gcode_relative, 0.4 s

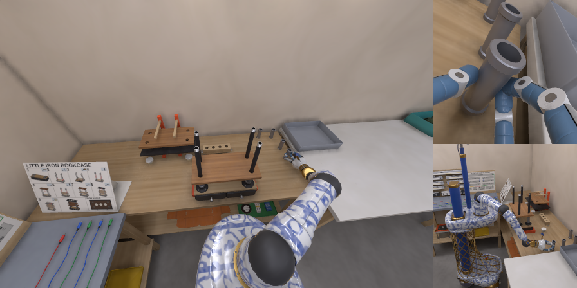R 636 -459 812, 96 -3 -28, -3 -100 -1, 16, tips 0 -36 146, 5 2 147, -5 1 147. Base. Head -6 46. Camera 21 143 1609, 69 -7 -72, -10 -100 0

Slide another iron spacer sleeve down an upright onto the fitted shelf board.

G91 G1 X-0.2 Y3.9 Z38.2 A0.0 B0.0 C0.7 S22.4
